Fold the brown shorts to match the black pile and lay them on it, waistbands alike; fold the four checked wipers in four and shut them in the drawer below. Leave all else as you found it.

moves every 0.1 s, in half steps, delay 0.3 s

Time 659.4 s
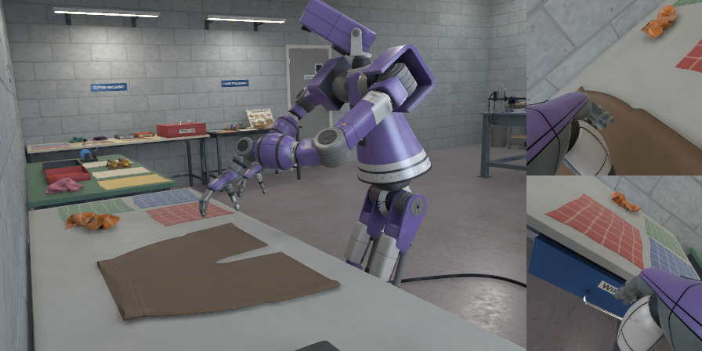C511 R483612732500600500405500468096t515488623i521606624m504606625r487607622e552509760 L460594597500600500595500532096t515512623i521394624m504394625r487393622e549543567

hold
E509498
E532494
E564489
E597483
E623478
E637475
E639475
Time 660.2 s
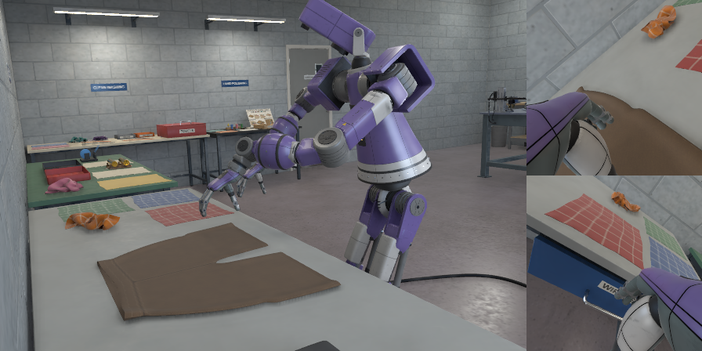C511 R483612732500600500405500468096t515488623i521606624m504606625r487607622e552509760 L460594597500600500595500532096t515512623i521394624m504394625r487393622e549543567

E627477
E603481
E569487
hold
hold
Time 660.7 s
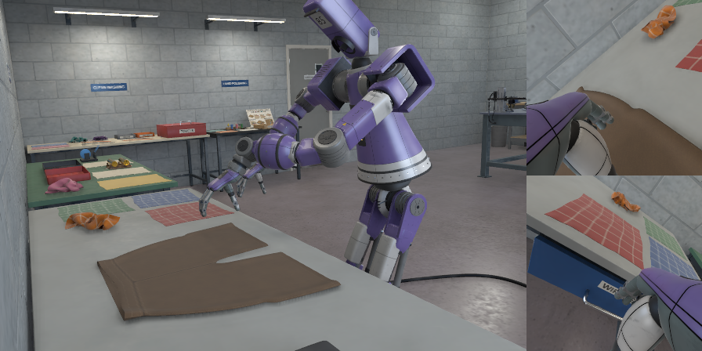C511 R483612732500600500405500468096t515488623i521606624m504606625r487607622e552509760 L460594597500600500595500532096t515512623i521394624m504394625r487393622e549543567

hold
hold
hold
hold
hold
E510497
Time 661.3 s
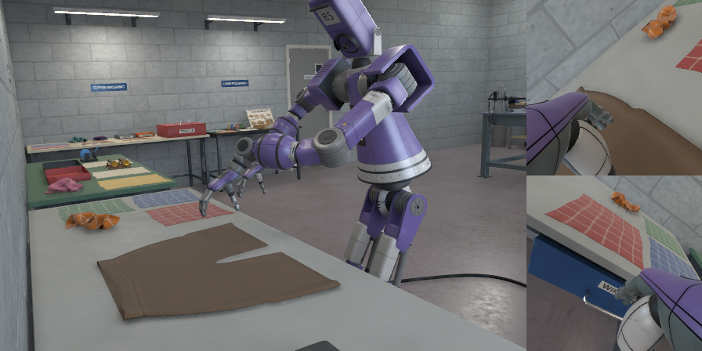C511 R483612732500600500405500468096t515488623i521606624m504606625r487607622e552509760 L460594597500600500595500532096t515512623i521394624m504394625r487393622e549543567

E535488
E567478
E592470
E599467
E584472
E553482
hold
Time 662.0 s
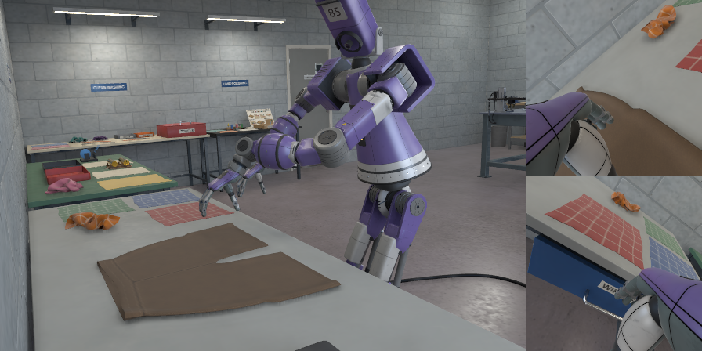C511 R483612732500600500405500468096t515488623i521606624m504606625r487607622e552509760 L460594597500600500595500532096t515512623i521394624m504394625r487393622e549543567

hold
hold
hold
hold
hold
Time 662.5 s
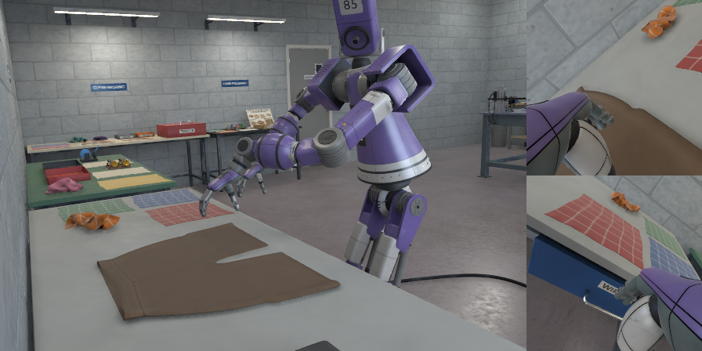C511 R483612732500600500405500468096t515488623i521606624m504606625r487607622e552509760 L460594597500600500595500532096t515512623i521394624m504394625r487393622e549543567

E497502
E479515
E449538
E415564
E389584
E376593
E382588
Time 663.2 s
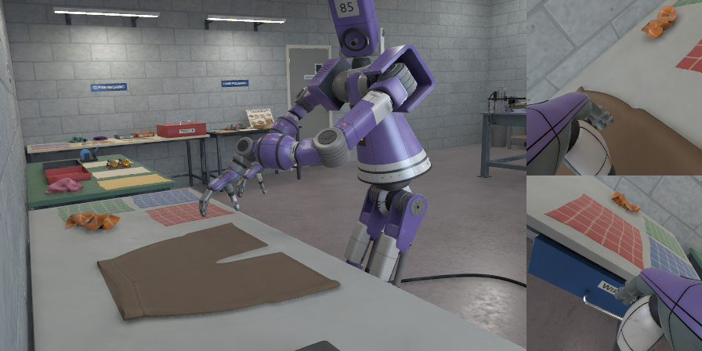C511 R483612732500600500405500468096t515488623i521606624m504606625r487607622e552509760 L460594597500600500595500532096t515512623i521394624m504394625r487393622e549543567

E404572
E439546
hold
hold
hold
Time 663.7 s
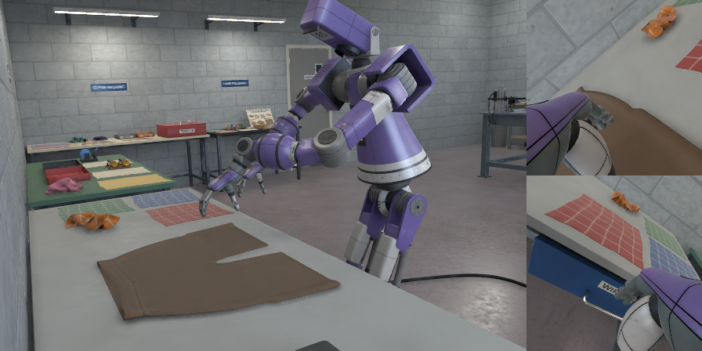C511 R483612732500600500405500468096t515488623i521606624m504606625r487607622e552509760 L460594597500600500595500532096t515512623i521394624m504394625r487393622e549543567

hold
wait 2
R501490496500494500500r500499500 L501496492500504500500r500501500
R503478492500488500500 L501492485497508501500
R504476489500488500500t500503501i500499501m500499500r500498500 L502490482497510501500t500497501i500501501m500501500r500503500
R503480486500488500500t500511503i500494502m500497501r500498500 L503492484498508499500t500489503i500506502m500503501r500502500
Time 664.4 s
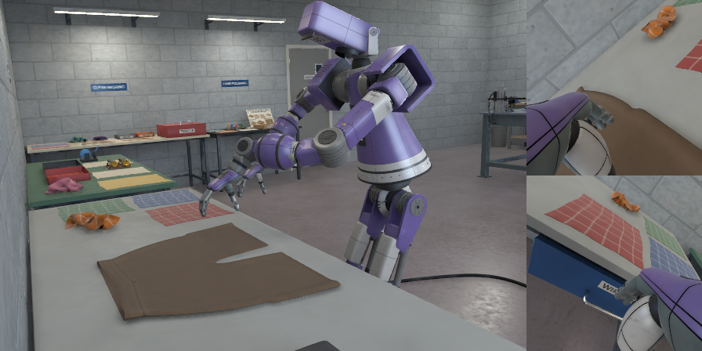C511 R483611732500600500405500467096t515488623i521606624m504606625r487607622e552508760 L460594597500600500595500532096t515512623i521394624m504394625r487393622e549542566

R500480487500488500500t500504501i500498501m500498500 L503490486498508499500t500496501i500502501m500502500
R502480488500488500500t500498500m500498500 L501490485497508501500t500502500
R502478488500488500500 L501492484497508501500
R503472484501482498500t500499500m500501500r500498500 L503490478498512499500t500501500r500502500
R507456473501474498500t500506501i500499500m500499500e535508508 L503482465496518501500t500494501i500501500m500501500
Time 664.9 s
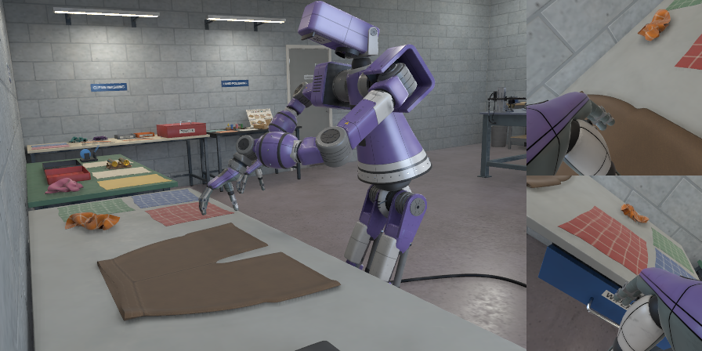C511 R484605729500600500410500457094t515494625i521602625m504604626r488604622e552503761 L460592592500600498597501524093t515506625i521398625m504396626r488396622e551541561

R511446461498466499500t500502501i500501500e546522507 L503476459495524502500t500498501i500499500
R513442456497462501500t500502500i500499500m500496500r500497500e540528505 L505474455495526502500t500498500i500501500m500505500r500503500
R514448454500462500500t500502500i500500499m500496500r500495500e529526501 L505476460496524501500t500498500i500500499m500505500r500505500
R514452454500464500500i500500499m500496500r500496500e515524499 L505478460494524500500i500500499m500505500
R512454453500464500500t500502500m500496500r500496500e499512497 L503476459493526502500t500498500m500505500r500504500
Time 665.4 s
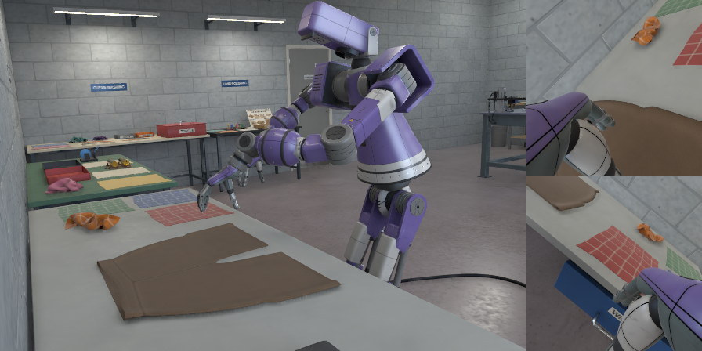C511 R485594722500600500422500437092t515494625i521599626m504603626r488602622e561507762 L461587584497600494600503508092t515506625i521400626m504397625r488398622e554538552

R515460450501464498500i500504498m500496500e488500498 L505480460494526500500i500496498
R514464448500464500500t500497499i500507498m500495500r500496500 L504478463496524501500t500502499i500494498m500501500
R514468446498464499500t500501500i500505499m500498500r500499500 L504480463496522501500t500494501i500498500m500503500r500502500
R517474444499464497500t500513502i500498500m500496500r500499500 L503484465496520501500t500500499i500493498m500502500
R517476443500464500500t500503500i500502499r500498500 L503482467497518501500t500498499i500499498m500503500r500503500
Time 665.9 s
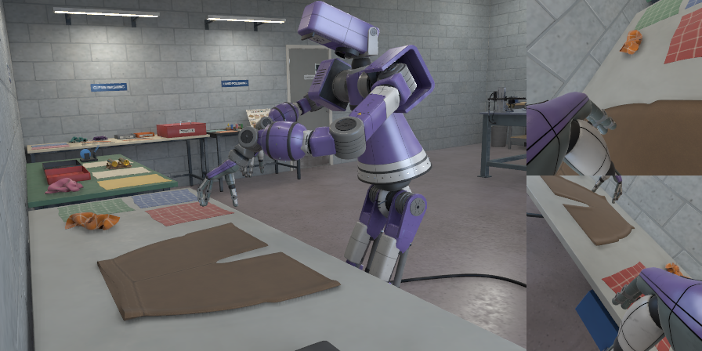C511 R489582708500600500448500414083t515497625i521595627m504596625r488595622e561509762 L462581573495599489599504484083t515503625i521405627m504405625r488404622e558532544

R519478439500464500500t500500499i500497499m500496500r500496500 L505482468497516501500t500500499i500507499m500504500r500504500
R520476435500464500500i500494499 L505480466496516501500t500496500i500509500m500503500
R521478433501466498500t500501499i500491499m500497500r500497500 L503482467496516501500t500494500i500504500m500503500r500503500
R522478429498464499500t500503500i500498500 L502482469496518501500i500504500r500502500
R523480427498464499500t500504500i500497500m500498500r500497500 L502484469496518501500t500492501m500503500r500503500
